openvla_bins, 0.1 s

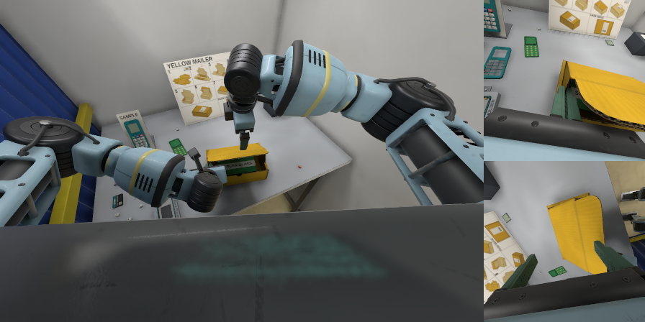R -5 -97 505, -5 35 93, 15 93 -34, 109. L -118 22 581, -15 -25 96, 98 -16 11, 2. Base. Camera 1435, 0 -61 -79

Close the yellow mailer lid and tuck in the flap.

128 128 128 128 128 128 253 128 128 128 128 128 128 1 128 128 128
